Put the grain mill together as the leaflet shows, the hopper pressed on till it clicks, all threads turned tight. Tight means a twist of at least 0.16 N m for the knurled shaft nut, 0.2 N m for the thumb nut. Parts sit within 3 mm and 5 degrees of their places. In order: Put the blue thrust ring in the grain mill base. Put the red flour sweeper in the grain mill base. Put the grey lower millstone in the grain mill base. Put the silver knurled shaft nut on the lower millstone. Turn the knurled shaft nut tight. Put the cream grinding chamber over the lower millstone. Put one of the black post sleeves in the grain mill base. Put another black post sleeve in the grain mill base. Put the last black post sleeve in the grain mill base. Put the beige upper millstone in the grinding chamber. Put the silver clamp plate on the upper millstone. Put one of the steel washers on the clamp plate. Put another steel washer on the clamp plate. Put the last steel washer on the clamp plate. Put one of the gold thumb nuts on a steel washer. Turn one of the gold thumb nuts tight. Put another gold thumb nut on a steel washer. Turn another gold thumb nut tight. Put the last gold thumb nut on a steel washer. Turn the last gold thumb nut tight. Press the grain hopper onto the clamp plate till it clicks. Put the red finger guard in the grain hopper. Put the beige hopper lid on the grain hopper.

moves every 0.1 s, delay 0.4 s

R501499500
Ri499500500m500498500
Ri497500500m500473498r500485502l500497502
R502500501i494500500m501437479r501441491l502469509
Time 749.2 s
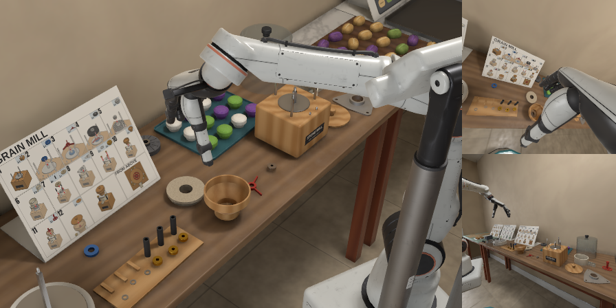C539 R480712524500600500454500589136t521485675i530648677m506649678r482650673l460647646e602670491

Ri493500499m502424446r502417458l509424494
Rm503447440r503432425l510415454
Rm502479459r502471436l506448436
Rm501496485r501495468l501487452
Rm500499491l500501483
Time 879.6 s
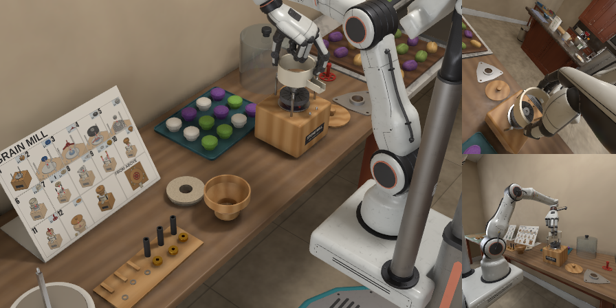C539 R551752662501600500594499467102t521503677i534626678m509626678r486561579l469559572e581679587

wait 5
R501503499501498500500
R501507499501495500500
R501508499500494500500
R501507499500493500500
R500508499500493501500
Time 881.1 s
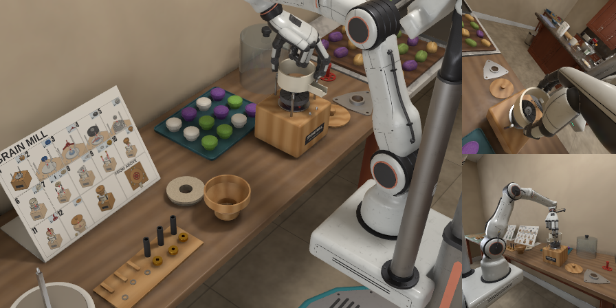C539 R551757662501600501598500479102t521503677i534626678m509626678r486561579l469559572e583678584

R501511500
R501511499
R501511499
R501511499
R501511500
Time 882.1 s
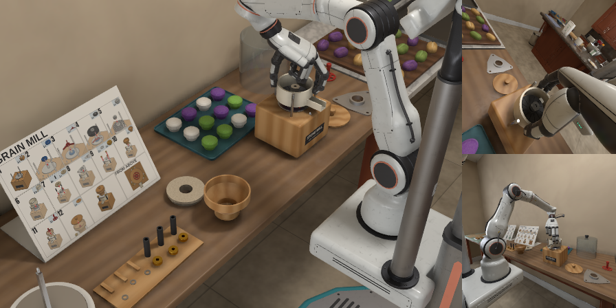C539 R551770662501600502598499481102t521503677i534626678m509626678r486561579l469559572e581679586

hold
R501500499
hold
hold
Rt501513501i499493500m500494500
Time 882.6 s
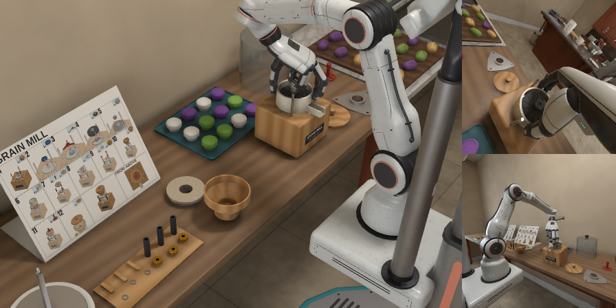C539 R551775662501600502598499481102t521503677i534626678m509626678r486561579l469559572e581679587

Rt499500500i500499500m500499500
Rt500499500i500501500m500501500
Rt500499500i500502500m500502500
Rt500499500i500502500m500502500
Rt500498500i500503500m500503500
Rt500494500i500507500m500508500r500498505l501498503
Rt500496500m500507500l501497505
Rt500499500r500496506l501497508
Rr500498507
R500495500r500499506l500500504
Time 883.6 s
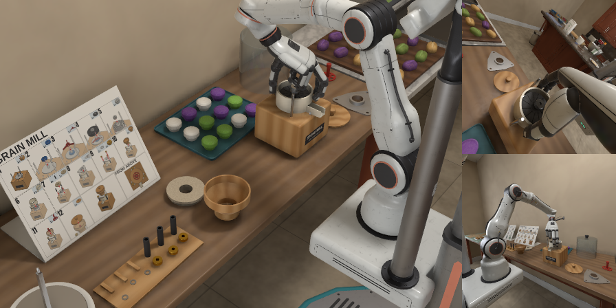C539 R551775662501600502598500481110t521499677i534630678m509630678r486561580l469559573e581679587

R500487500r500501505l501500502
R501478499r500500503l501500503
R501470499r500500503
R501468500
R501473500
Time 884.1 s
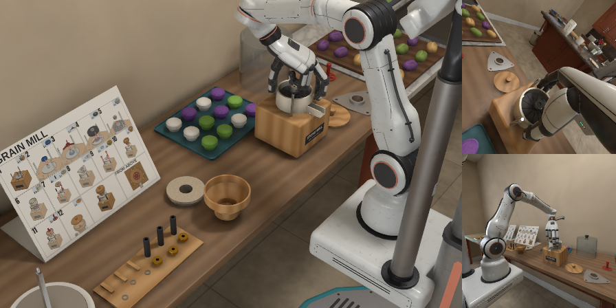C539 R551773662501600502598500481118t521497677i534635678m509636678r486557591l469556582e581679586

R501483500499500500500
hold
hold
R501500499
hold
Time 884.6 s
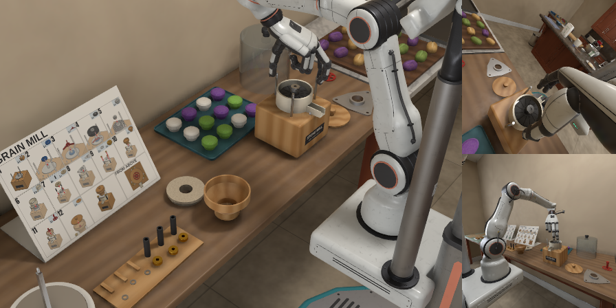C539 R551759662500600501598500481118t521497677i534635678m509636678r486557594l470556584e583678584

R500495498t500504500i499495500m500495500
R498488496t500510500i499489500m500489500
R496485494500498500500t500511500i500488500m500488500
R495490492500495500500t500510500i500489500m500488500
R492496488500491500500t500510500i500488500m500488500
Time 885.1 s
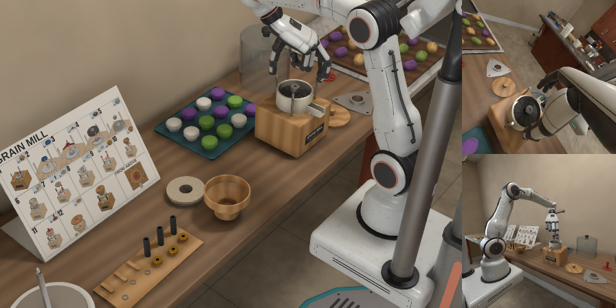C539 R551758662500600501598500481115t521498677i534634678m509635678r486557594l470556584e583678584

R486500481500486500500t500510500i500488500m500488500
R482501476500483500500t500509500i500488500m500488500
R480501473500482500500t500509500i500488500m500488500
R480501472500482500500t500509500i500488500m500488500
R480501471500481501500t500510500i500488500m500487500
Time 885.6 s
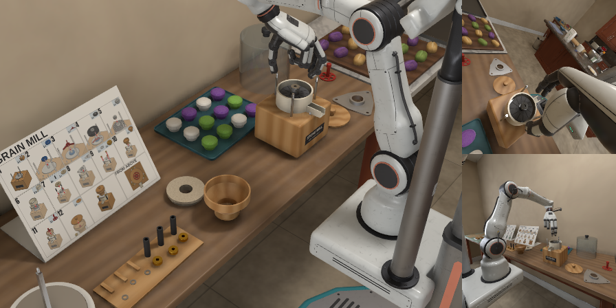C539 R547754657500600501600500492081t521513677i533616678m509616678r486557594l470556584e584676581

R480501472500481501500t500511500i500487500m500487500
R480501473500482501500t500511500i500494500m500494500
R479502473499482500500t500512500i500495500m500495500
R479501472499481500500t500501499m500498499
R479501472499481501500t500503499i500496499m500495499r500500498l500500499
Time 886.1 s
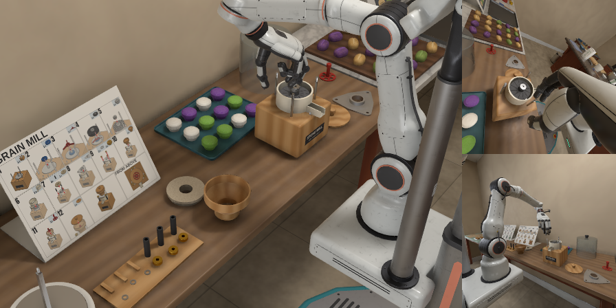C539 R535755641500600502595499530043t521530677i534594678m509594678r486557594l470556584e589672568

R479501472500482501500t500505500i500499500m500499500r500500501l500500501
R480502473500482501500t500504500i500499500m500499500r500501500l501500500
R480502473499481501500t500507499i500498499m500498499r500501497l501500498
R480503473499481501500t500501500i500501500m500501500r500499500l501500500
R479503473499482501500t500501500r500499501l500500501
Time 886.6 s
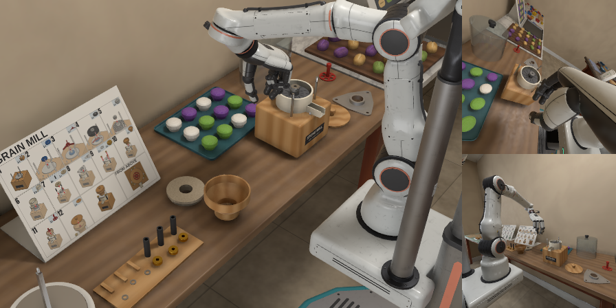C539 R524756628500600501581499559028t521538676i534588678m509588677r486557593l470556584e592671563

R480503472499482501500
R480503473499481501500
R479504473499481501500
R479504473499482501500
R480505473499482501500
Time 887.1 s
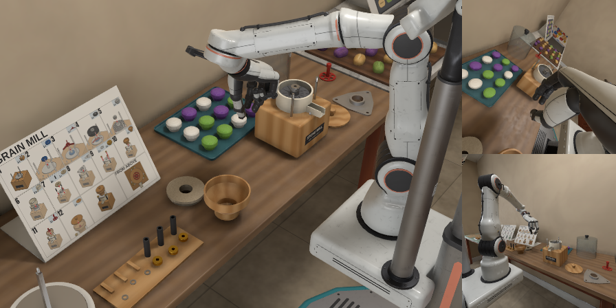C539 R511758611500600501553499585024t521544676i534589678m509589678r486557594l470556585e596670558

R480505473499481501500
R480505473499481501500
R479505473499481502500
R479506474499481502500
R479507474499481501500
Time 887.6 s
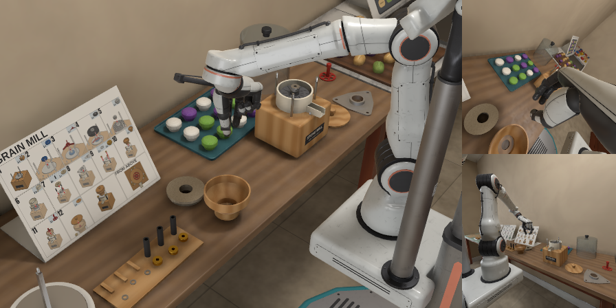C539 R499761596501600501520499598024t521544676i534589678m509589678r486557594l470556585e597670557

R480507474499482501500
R479507473499482501500
R479508474499481501500
R479509474499481501500
R480509473499481501500
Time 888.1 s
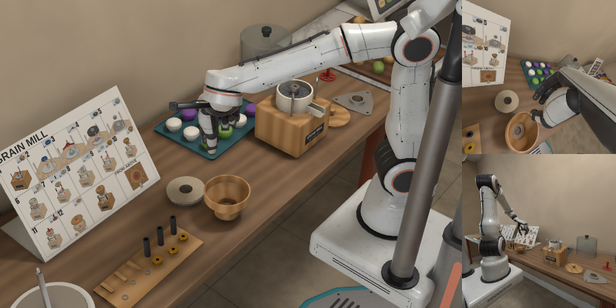C539 R487765581500600500484500599024t521544676i534589678m509589678r486557594l470556585e596670555

R479508474499481502500
R479508474499481502500
R479509474499481501500
R479509474499482501500
R479509474499482502500
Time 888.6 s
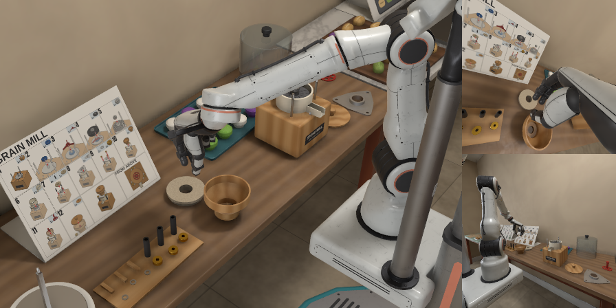C539 R475770566501600500450500587024t521544676i534589678m509589678r486557594l470556585e593671554

R479509474499481502500
R479509474499481501500
R479509474499482501500
R478509474499481501500
R481507479499482502500
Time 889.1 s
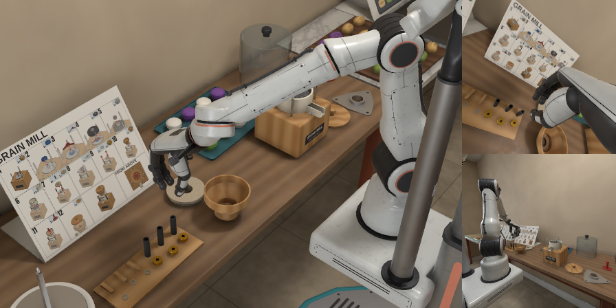C539 R464776551501600501423500564024t521544676i534589678m509589678r486557594l470556585e586672552

R488506486499483501500
R492507490498487501500
R491513491
R492519492499498501500
R495523495
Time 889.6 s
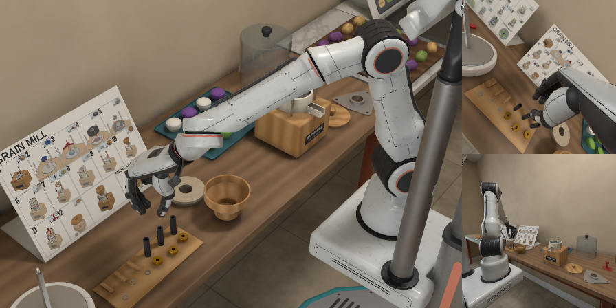C539 R454781538501600501406501534024t521544676i534589678m509589678r486557594l470556585e579674550

R498517498
R500508501
hold
hold
hold
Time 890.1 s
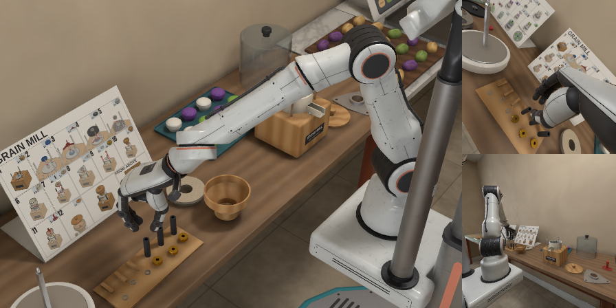C539 R450790534501600500404501528024t521544676i534589678m509589678r486557594l470556585e572677549

R501499500
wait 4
R502508502500501501500
R502516502
R502519502
R501516502
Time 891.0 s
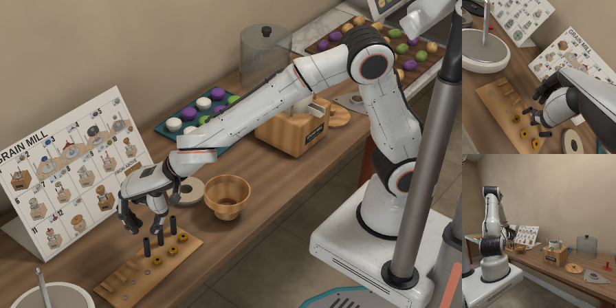C539 R450791534500600500404500528024t521544676i534589678m509589678r486557594l470556585e572677549

R502515501
R502513500
R501507500
hold
R501499501
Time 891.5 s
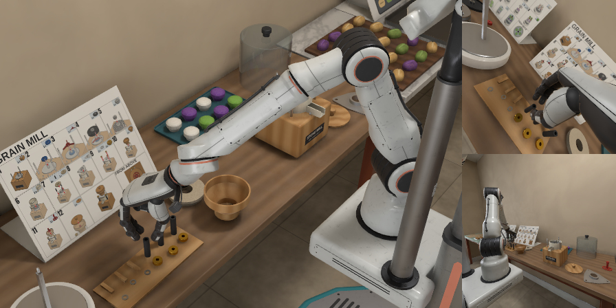C539 R450799535500600500404500529024t521544676i534589678m509589678r486557594l470556585e569679548

Rt500502500i500497500m500498500
Rt500504500i500495500m500496500
Ri500495500m500495500
Rt500504500i500494500m500495500
Rt500503500i500494500m500495500
Rt500503500i500494500m500495500
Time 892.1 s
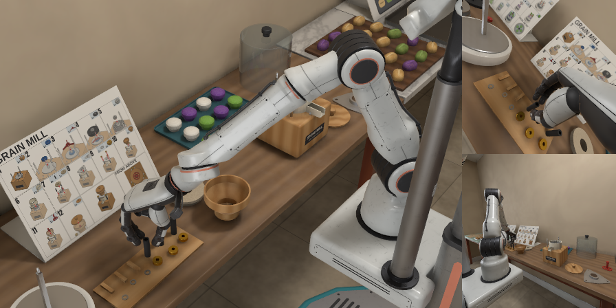C539 R450802535500600500404500529022t522545676i534588678m509588678r486557594l470556585e568679548

Rt500503500i500494499m500495500
Rt500499500i500499499m500495500
Rm500495500
Rt500503500i499498500m500500499
Rt500508498i499496499m500500499r500501498l500500498
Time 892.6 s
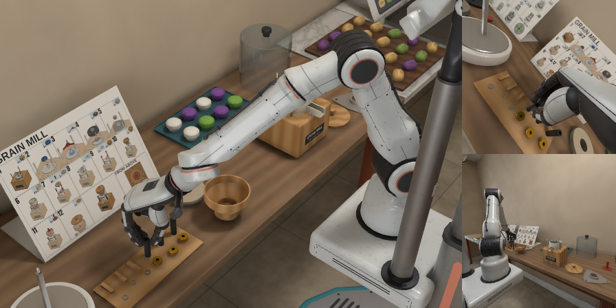C539 R450802535500600500404500529009t521549677i534580679m509580678r486557594l470556585e568679548

Ri499496499r500500496l501500496
Rt501507498i499496499m500498499r500500496
R501496500m500497499r500500496l501501496
R501492500r500500496l501501496
R501487500i499495498r500501496
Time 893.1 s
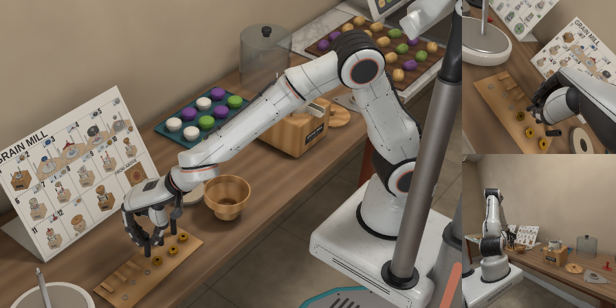C539 R450802535500600500404500529006t521551676i534578678m509577678r486557592l470556583e568679548

R501485500t501507498r500501496l500501497
R501483500r500501496l500501497
R501483501r499501496l500501497
R501489501t502508498r499501497l500501497
Rm500497498r499502498
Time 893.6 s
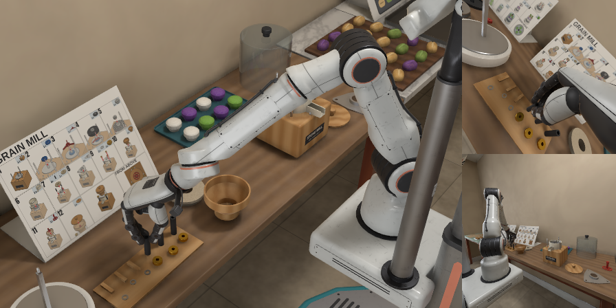C539 R450799535499600500404500529005t521551676i534577678m509577678r486557586l470557578e569678548

R501500500r500502498l500501498
Ri499495498
R501497500t502509498r500502499
R501485501
R501470501
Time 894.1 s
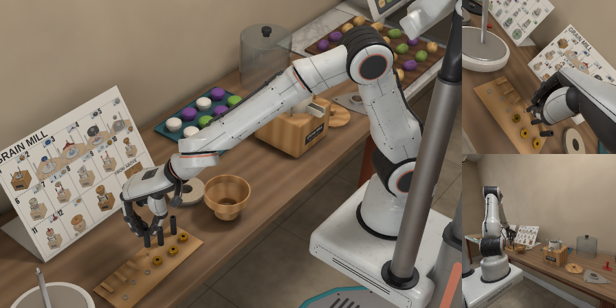C539 R450793535500600500404500529005t521551676i534577678m509577677r486559581l469559573e572677549

R504457504
R507453509
R510457515
R513464520
R517470527500496499500
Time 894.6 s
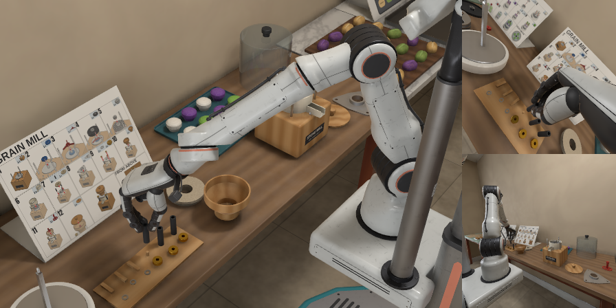C539 R450785535499600500404499529004t521552676i534578678m509577677r486561580l469559572e577675550

R521475533500493499500
R525482539500492500500
R528487543500492500500
R529490545501493499500
R529490546501494499500
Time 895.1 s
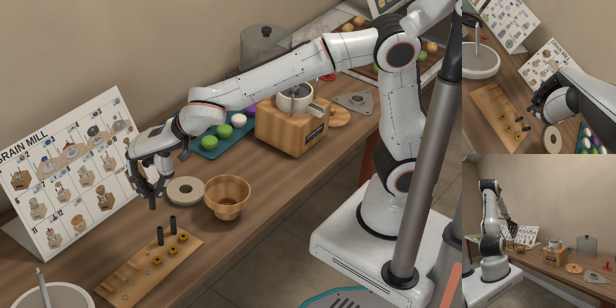C539 R457765546500600500403500525004t521552676i534578678m509577677r486561580l469559572e591671555

R528491545500494499500
R528491545500493499500
R529490546501493499500
R529491545501494499500
R529491546501494499500
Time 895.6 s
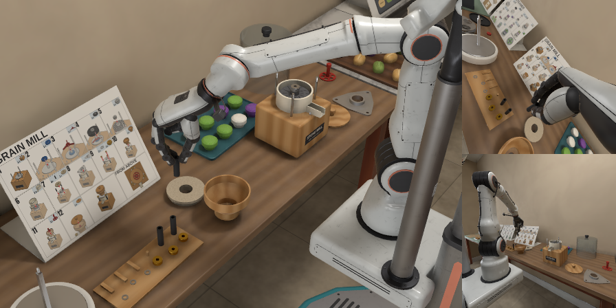C539 R470759567499600500401499513004t521552676i534578678m509577677r486561580l469559572e604670556

R529491545501494499500
R529491546501493499500
R529491546500493498500
R529492545500494498500
R529492545501494498500
